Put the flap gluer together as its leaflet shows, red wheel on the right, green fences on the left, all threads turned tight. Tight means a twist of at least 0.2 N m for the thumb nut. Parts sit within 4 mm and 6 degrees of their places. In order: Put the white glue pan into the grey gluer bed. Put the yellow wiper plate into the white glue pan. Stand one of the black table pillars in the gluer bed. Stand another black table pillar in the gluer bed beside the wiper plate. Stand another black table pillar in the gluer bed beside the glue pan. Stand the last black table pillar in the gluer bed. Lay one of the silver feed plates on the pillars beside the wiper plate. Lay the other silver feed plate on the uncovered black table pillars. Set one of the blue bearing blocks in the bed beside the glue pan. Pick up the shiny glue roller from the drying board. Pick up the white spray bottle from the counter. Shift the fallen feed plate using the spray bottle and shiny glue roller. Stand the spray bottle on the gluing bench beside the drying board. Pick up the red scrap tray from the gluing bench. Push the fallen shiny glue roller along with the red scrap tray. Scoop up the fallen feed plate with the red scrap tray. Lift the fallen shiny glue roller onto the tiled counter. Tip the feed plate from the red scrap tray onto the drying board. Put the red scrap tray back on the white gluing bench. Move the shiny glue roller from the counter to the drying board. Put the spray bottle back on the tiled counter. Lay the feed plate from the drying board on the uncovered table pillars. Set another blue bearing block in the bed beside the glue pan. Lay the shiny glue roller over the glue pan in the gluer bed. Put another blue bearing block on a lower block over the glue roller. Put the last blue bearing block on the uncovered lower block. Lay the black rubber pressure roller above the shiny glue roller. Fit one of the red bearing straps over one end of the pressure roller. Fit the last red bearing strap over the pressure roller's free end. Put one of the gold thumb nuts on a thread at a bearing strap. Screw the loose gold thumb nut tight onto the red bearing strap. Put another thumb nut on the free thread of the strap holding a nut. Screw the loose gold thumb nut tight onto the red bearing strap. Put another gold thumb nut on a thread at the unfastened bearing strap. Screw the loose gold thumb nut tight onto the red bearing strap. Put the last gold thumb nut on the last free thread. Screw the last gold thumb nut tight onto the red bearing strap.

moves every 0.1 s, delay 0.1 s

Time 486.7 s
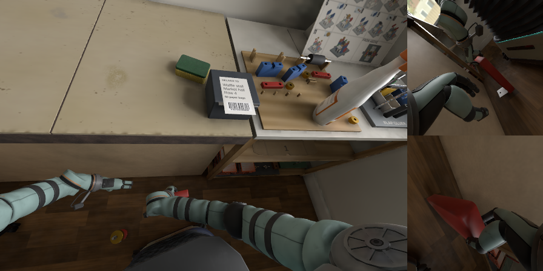C561 R504700265547582468495539592001t512529603i520543604m504543602e547614245 L446691276519598503403519484035t512485604i518437605m504437605e412589236 E478536

R490497490497512501500e485495504
R490497490497512501500e485495505
R490497490498511501500e486495505
R490498490498511501500e486495505
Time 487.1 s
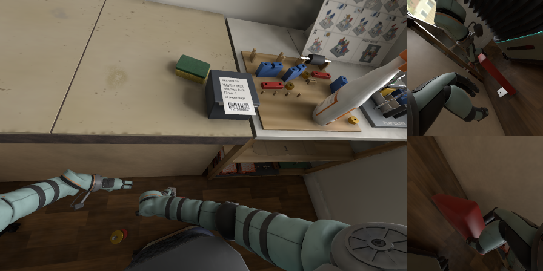C561 R499699260540581457511543590002t511529603i515544604m504543602e541612245 L446691276519598503403519484035t512485604i518437605m504437605e412590236 E478536

R491498492497511501500i502489496e487495506
R492498492497509501500e489495506
R495501495499506501500e489494505
R498504498500503501500e487493504
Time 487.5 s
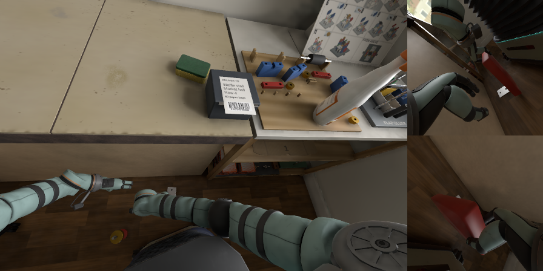C561 R494699256532579448525546585002t511529603i517544604m505543602e536610247 L446691276519598503403519484035t512485604i518437605m504437605e412589236 E478536

R499507499e484492503
R500509501500501500500e481491502
R501506504e483492502
R501502507501501501500t503531484i499488495e487493502
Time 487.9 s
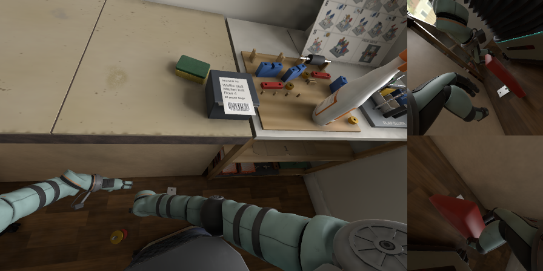C561 R494703256530579447527546584002t511529603i518544604m505543602e529607248 L446691276519598503403519484035t512485604i518437605m504437605e412590236 E478536

R502499509502502501500e490493503
R502498510502503500500e491495504
R502498511502503500500e492495504
R502498511503503500500e492495504
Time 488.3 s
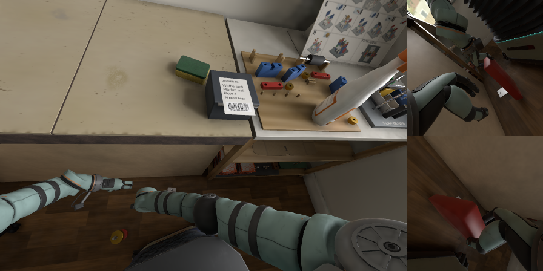C561 R494705260528580447530545584002t511529603i518544604m505543602e525604250 L446691276519598503403519484035t512485604i518437605m504437605e412590236 E478536

R503496510e493495504
R505496510502502499500t504532484e496497504
R506497510502502500500
R507498509502501500500
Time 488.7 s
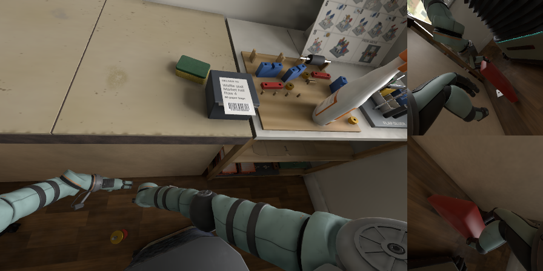C561 R495705264527582449533542584002t511529603i518544604m505543602e523602251 L446691276519598503403519484035t512485604i518437605m504437605e412590236 E478536

R507497509502500500500
R507496509502500500500
R508496508502499500500t505532483
R509497507502497499500e507500509
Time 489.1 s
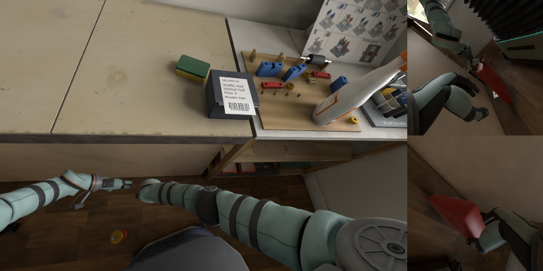C561 R497705269526583451534540585002t511529603i518544604m505543602e527604254 L446691276519598503403519484035t512485604i518437605m504437605e412589236 E478536

R509498507501495500500
R509497508501494500500
R509497506501494500500
R509497506501493500500
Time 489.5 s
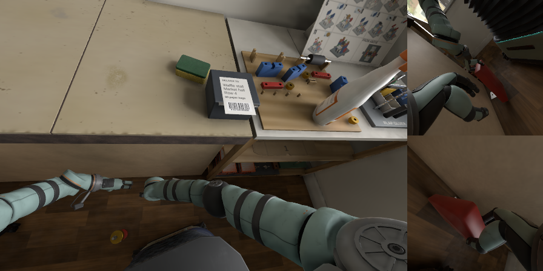C561 R501705272530584454529538588002t511529603i518544604m505543602e532605258 L446691276519598503403519484035t512485604i518437605m504437605e412589236 E478536

R509497506501493500500
R508498505500493500500
R508498504500493500500
R507497504500493500500t506532483
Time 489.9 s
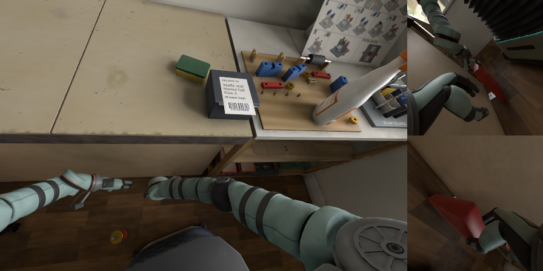C561 R505705275535584458519538591002t511529603i518544604m505543602e538606261 L446691276519598503403519484035t512485604i518437605m504437605e412589236 E478536

R506497504500494500500
R505498504500495500500
R505498506501496500500
R504498506501497500500
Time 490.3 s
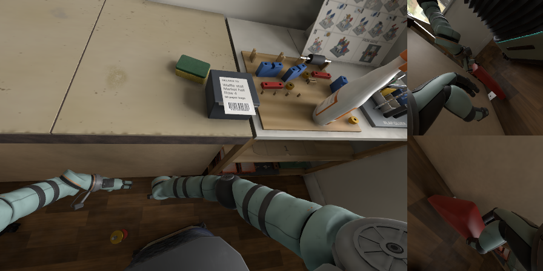C561 R507705277539583461510538592002t511529603i518544604m505543602e541606263 L446691276519598503403519484035t512485604i518437605m504437605e412589236 E478536

R502498503501498501500
hold
R501497500501500500500
hold
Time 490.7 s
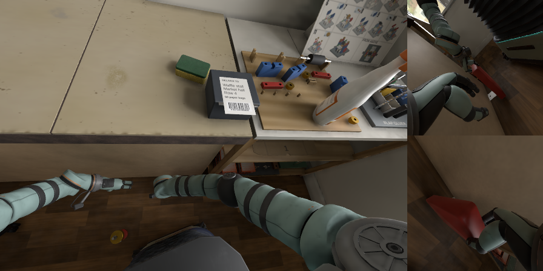C561 R508705278540584462507538592002t511529603i518543604m505542602e542606264 L446691276519598503403519484035t512485604i518437605m504437605e412589236 E478536

hold
R500498499501504501500t507532483
R500497498501508501500
R500497497501509501500
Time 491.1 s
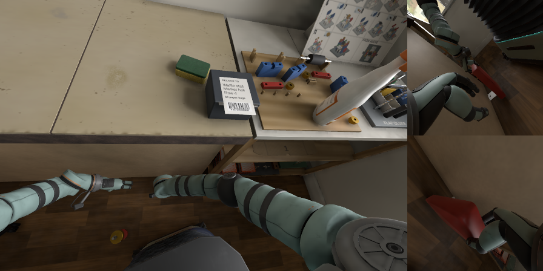C561 R508705278539584461510538592002t511529603i518543604m505543602e542606264 L446691276519598503403519484035t512485604i518437605m504437605e412589236 E478536

R500497497502509501500
R500497498505507501500
R499497499506505501500
R499497499505503500500
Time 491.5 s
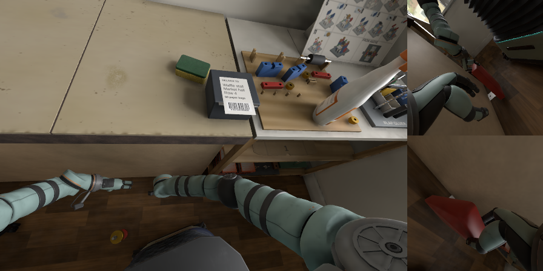C561 R508705277533585459521536591002t511529603i518543604m505542602e543607263 L446691276519598503403519484035t512485604i518437605m504437605e412589236 E478536

R500497500t508533483i498488495
hold
hold
R500498500503503500500
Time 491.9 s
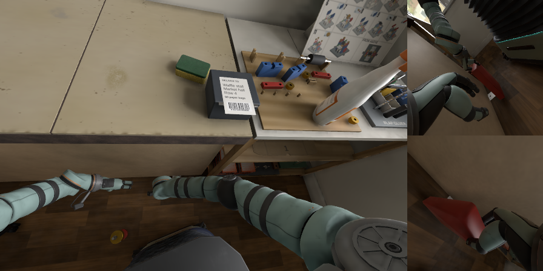C561 R508704277532586460523534591002t510528603i516544604m505541601e542607262 L446691276519598503403519484035t512485604i518437605m504437605e412589236 E478536

R500498500505506500500
R502498499506505501500t510533482m500491495
R505497499505503503500
R506496499504502503500
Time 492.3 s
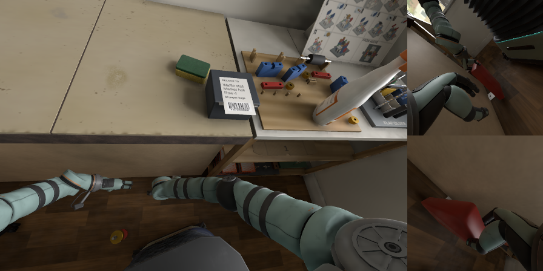C561 R508705277529587461528531591002t510528603i515544604m504541601e542607262 L446691276519598503403519484035t512485604i518437605m504437605e412589236 E478536

R507495499504501503500e514500506
R507495498503501504500
R508496498503501504500m501493496
R508496498504501504500
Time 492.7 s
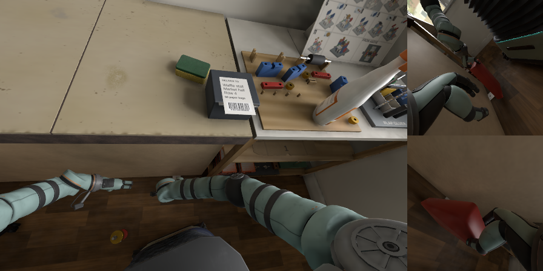C561 R510704276524590463528530591002t510527603i515544604m503540601e550608264 L446691276519598503403519484035t512485604i518437605m504437605e412590236 E478536

R508496498504502504500
R509496499503502504500
R509496499503501504500
R508496498503501503500
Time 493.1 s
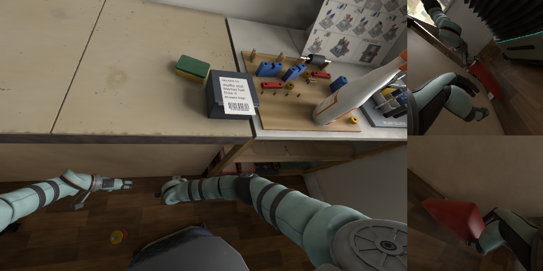C561 R513703275518592465527530591002t510527603i515544604m503540601e557608266 L446691276519598503403519484035t512485604i518437605m504437605e412590236 E478536

R507496498503501503500
hold
R502498500i502487495m501494497
R501498500502501500500
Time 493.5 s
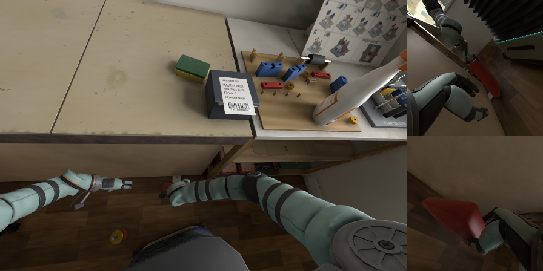C561 R515702274513593466526530592002t511528603i515544604m503540601e563608266 L446691276519598503403519484035t512485604i518437605m504437605e412590236 E478536

hold
hold
Ri500488495m500492496
hold
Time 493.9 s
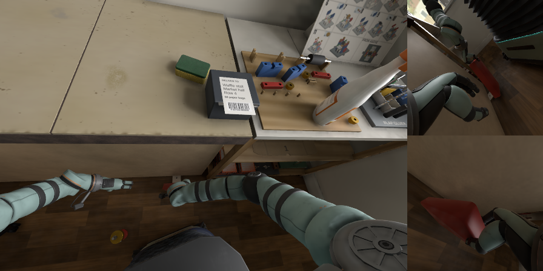C561 R516702274514593466527529592002t512528603i517544604m505541601e563608266 L446691276519598503403519484035t512485604i518437605m504437605e412590236 E478536

hold
Rt509534482i498490496m501493497
hold
R504498500502500501500
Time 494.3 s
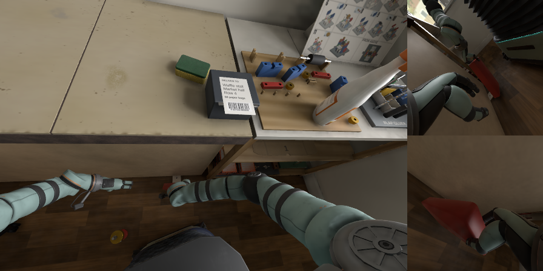C561 R515702274513593466527530592001t511528603i518542603m502541601e563608266 L446691276519598503403519484035t512485604i518437605m504437605e412590236 E478536

R506498499503500503500
R508498499504501504500
R508498500504501504500
R509498500504500504500
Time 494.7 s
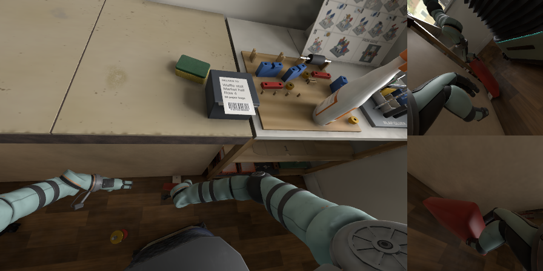C561 R517702273509594467525529592001t511528603i516543604m502541602e567608266 L446691276519598503403519484035t512485604i518437605m504437605e412590236 E478536

R509498499504500504500
R509498499504501504500
R508499499504501504500
R508499499504501504500e508498502
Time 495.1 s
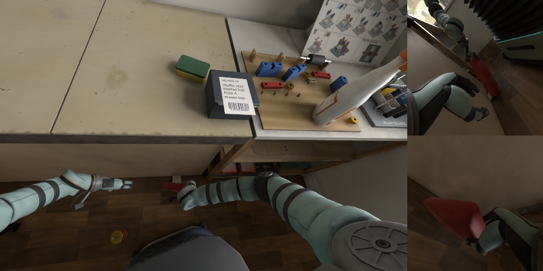C561 R520702273503595470523528593001t511528603i516543604m502541602e573607266 L446691276519598503403519484035t512485604i518437605m504437605e412590236 E478536

R507498499504501503500e506498502
Re503500500
hold
R501499501502500500500
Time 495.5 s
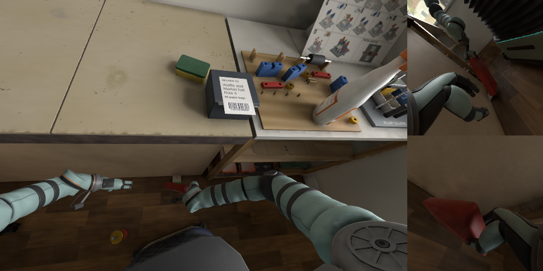C561 R523702273499596473522527594001t511528603i516543604m502541602e576606267 L446691276519598503403519484035t512485604i518437605m504437605e412589236 E478536

R501498501
hold
R501498500502501500500
R501499501502500500500
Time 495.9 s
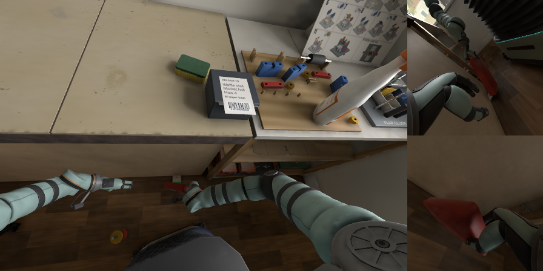C561 R523702273499596473521527594001t511528603i516543604m502541602e576606267 L446690276519598503403519484035t512485604i518437605m504437605e412589236 E478536

R503499504502496500500
R505499507503492500500
R506499510504489500500
R507499512504486499500
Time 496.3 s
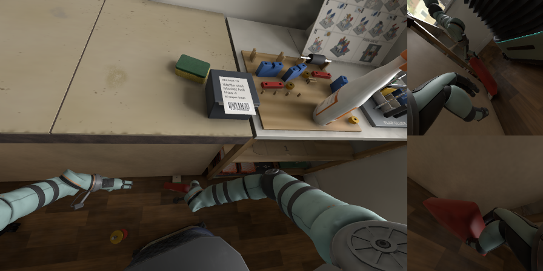C561 R524702274501596473514526595001t511528603i516543604m502541602e577605268 L446690276519598503403519484035t512485604i518437605m504437605e412589236 E478536

R507499513503485499500
R506499513503485500500
R506499513503485500500
R505499512502485500500e498491512
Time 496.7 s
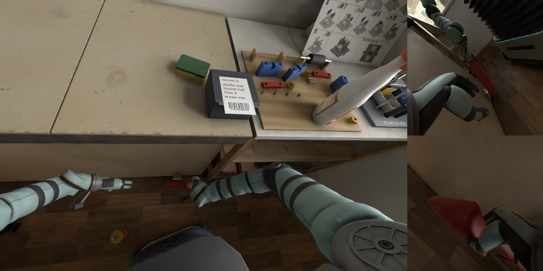C561 R527703279507597476493524597001t514529603i516543604m502541602e579602273 L446690276519598503403519484035t512485604i518437605m504437605e412589236 E478536

R504499513501485501500e497490514
R504499512501485500500
R503499510501487500500
R502498509500490501500t504532482i500488495m502493496
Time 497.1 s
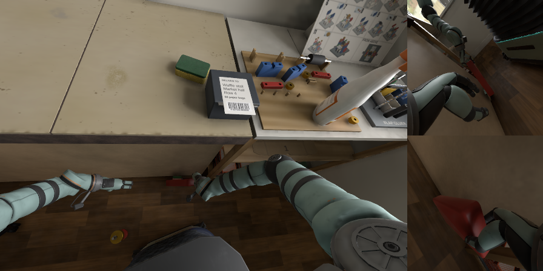C561 R529703285512597480470523593000t515529603i516544604m502541602e578598278 L446691276519598503403519484035t512485604i518437605m504437605e412589236 E478536

R502498505500494500500
hold
hold
Rt503532482i502487494
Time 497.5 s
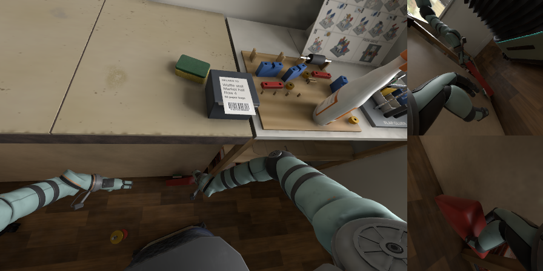C561 R530704287515597482461523589000t515530603i514543604m502541602e578597280 L446691276519598503403519484035t512485604i518437605m504437605e412589236 E478536

hold
Rt502532483i501488495
R500498499500500501500i496491496m502492495
hold
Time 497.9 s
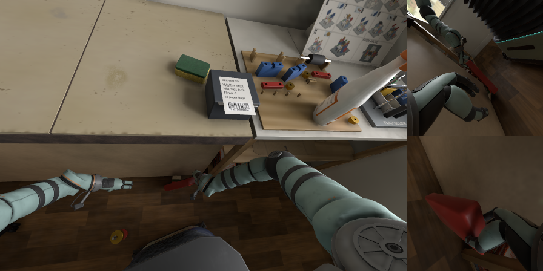C561 R530704287515597482461523589000t515529603i522543604m502541602e578597280 L446691276519598503403519484035t512485604i518437605m504437605e412589236 E478536

hold
R496497499501501499500i499489495m498489493
R493497498501501497500
R491498497501502495500
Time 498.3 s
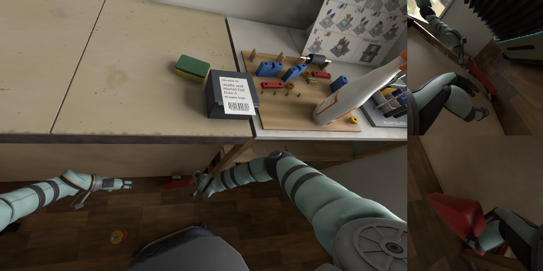C561 R529704287515597482461523589001t515530603i517543604m506543603e578597279 L446691276519598503403519484035t512485604i518437605m504437605e412589236 E478536

R488498495502502494500i499490496
R487497495502502494500
R487497496502502494500e478505498
R486497496502502493500i497491497e477505497
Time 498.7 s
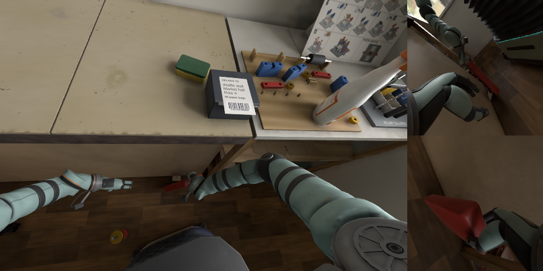C561 R524703285523596483466524591001t513530603i520543604m505543602e572599278 L446691276519598503403519484035t512485604i518437605m504437605e412589236 E478536

R486497495502501493500
R487498495501501493500
R486498496501502493500t504531483i499488495
R486498497501501494500
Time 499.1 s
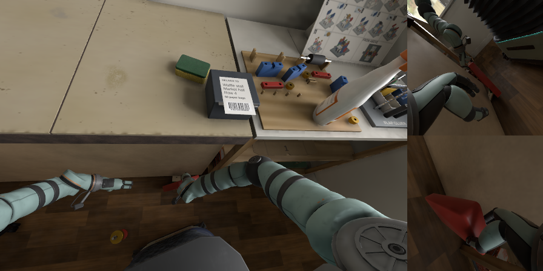C561 R519703284533593484471526592001t513530603i517544605m505543602e563602276 L446691276519598503403519484035t512485604i518437605m504437605e412589236 E478536

R487498499500500494500
R488499500500500494500i498490496
R488499500500500495500
R488498501500500495500
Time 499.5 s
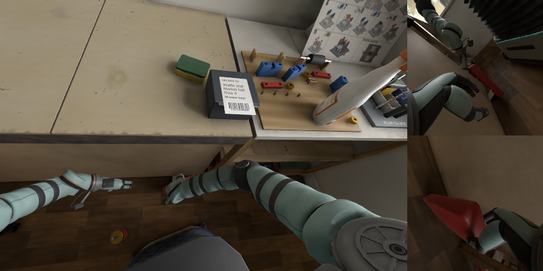C561 R513704283543589484475529592001t513530603i520543604m505543602e553604273 L446691276519598503403519484035t512485604i518437605m504437605e412589236 E478536

R489498501500499495500
R491498500499499496500
R493498500500500498500
R496498499500500499500
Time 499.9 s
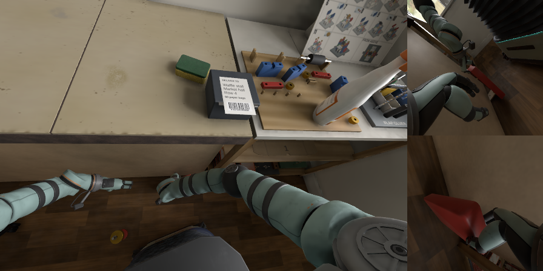C561 R509704284550585483476532592001t513530603i519544604m505543602e545604269 L446691276519598503403519484035t512485604i518437605m504437605e412589236 E478536

hold
hold
hold
R498499499501501499500
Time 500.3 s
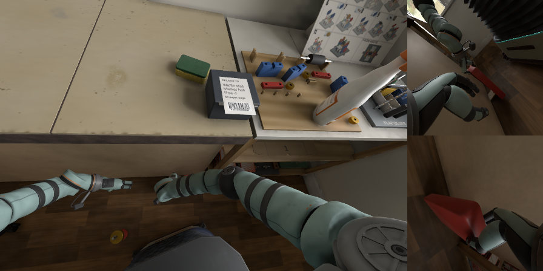C561 R508704283551584483477533591001t513530603i519544604m505543602e543604268 L446691276519598503403519484035t512485604i518437605m504437605e412589236 E478536

R497501498501502498500
R497501497502503497500
R496501496502504497500
R499500495501504497500
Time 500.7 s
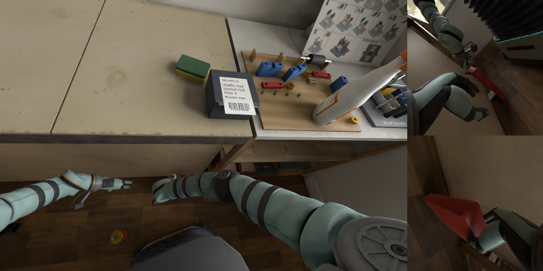C561 R507705283553583482480532593001t513530603i519544604m505543602e539605265 L446691276519598503403519484035t512485604i518437605m504437605e412589236 E478536

R502500496500503498500
R505499497500503498500
R507498497
R508498498500502499500
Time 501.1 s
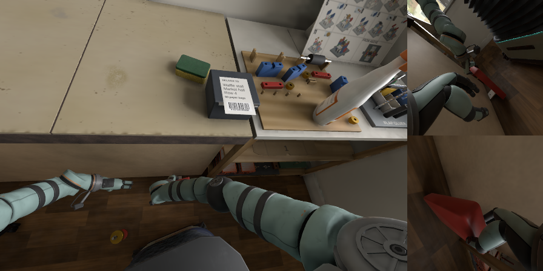C561 R507706281555581480487533594001t513530603i519544604m505543602e534605260 L446691276519598503403519484035t512485604i518437605m504437605e412589236 E478536

R508498498500503499500t505531483i497489495m499488493
R508498498500503499500
R508498498500503499500
R508497498
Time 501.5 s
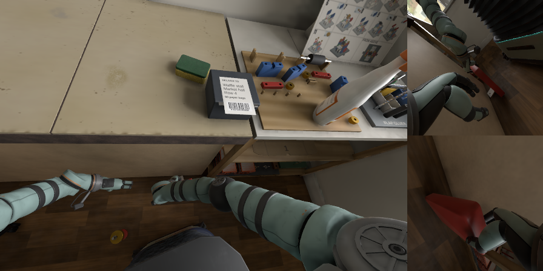C561 R510706280556580477491533594001t513530603i518544604m504543602e537606261 L446691276519598503403519484035t512485604i518437605m504437605e412589236 E478536

R506497498500502499500
hold
hold
hold
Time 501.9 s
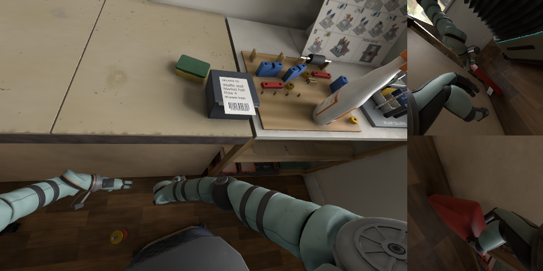C561 R513706279556579475494534594001t513530603i517544604m504543602e538606261 L446691276519598503403519484035t512485604i518437605m504437605e412589236 E478536

R503497499
R506497499500501500500
R507497498499502501500
R507497498499502501500e505499506
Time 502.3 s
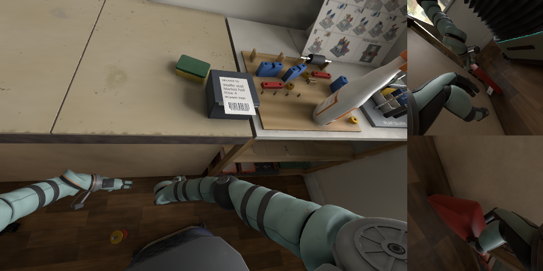C561 R514706279556579475494534594001t513530603i517544604m504543602e540606262 L446691276519598503403519484035t512485604i518437605m504437605e412589236 E478536

R508497499499502500500e503498505
R507497499e504500504
R507498500499501500500
R507498500
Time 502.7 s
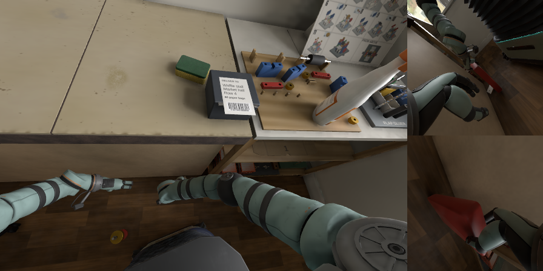C561 R517706279555579472497535594001t513530603i517544604m504543602e543606265 L446691276519598503403519484035t512485604i518437605m504437605e412590236 E478536

R507497500
R508497500
R508497501
R507498501
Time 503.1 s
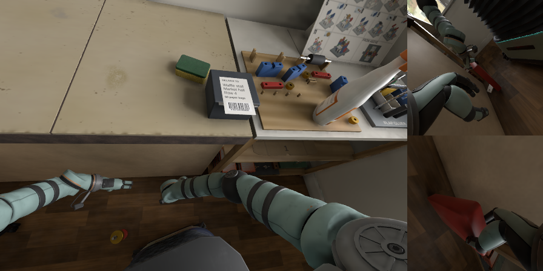C561 R520706279555579471497536593001t513530603i517544604m504543602e546606266 L446691276519598503403519484035t512485604i518437605m504437605e412589236 E478536

R506498500
R505498500
hold
hold
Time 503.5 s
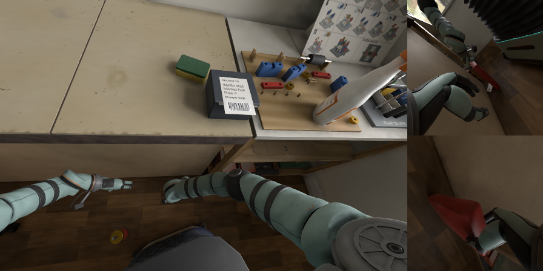C561 R523706279555579471497536593001t513530603i517544604m504543602e549606267 L446691276519598503403519484035t512485604i518437605m504437605e412589236 E478536

hold
R503497500
R506497501500499500500
R508498501500498500500
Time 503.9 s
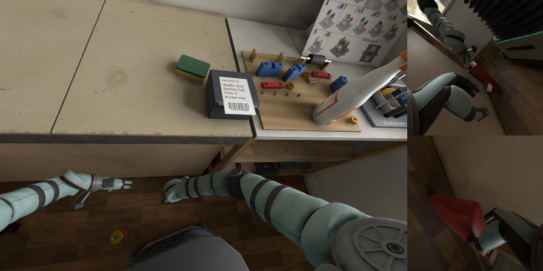C561 R523706279555579471497536593001t513530603i517544604m504543602e550606268 L446691276519598503403519484035t512485604i518437605m504437605e412589236 E478536

R508498501500498500500
R507498502
R506498504
R505498506501500501500
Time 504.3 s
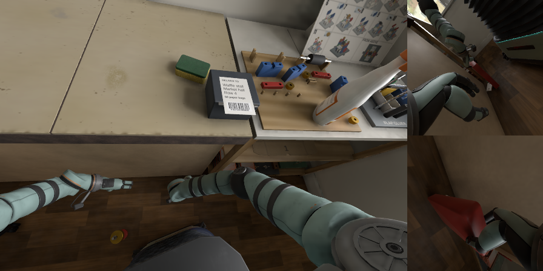C561 R526706280556578472495536593001t513530603i517544604m504543602e553606269 L446691276519598503403519484035t512485604i518437605m504437605e412589236 E478536

R504497507t504531483
R503497507501501500500
R502498507501502500500
R502498507
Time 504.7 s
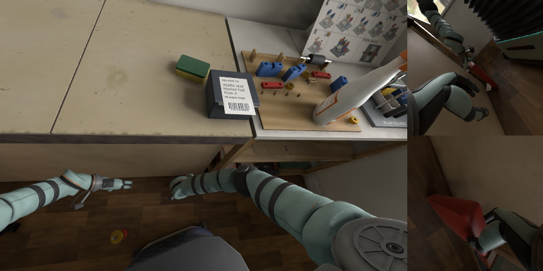C561 R528706283555579473495536593001t513530603i517544604m504543602e554605270 L446691276519598503403519484035t512485604i518437605m504437605e412589236 E478536

R503497507501501500500
R503497507501501500500
R502497506501501500500
hold
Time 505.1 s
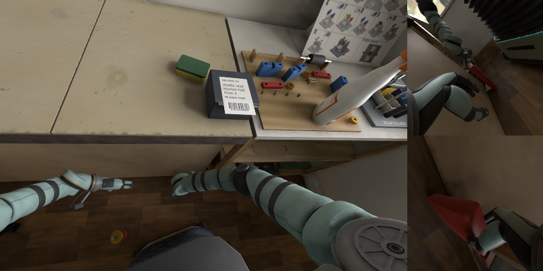C561 R529706286554579472497535594001t513530603i517544604m504543602e554605271 L446691276519598503403519484035t512485604i518437605m504437605e412589236 E478536

hold
hold
hold
hold
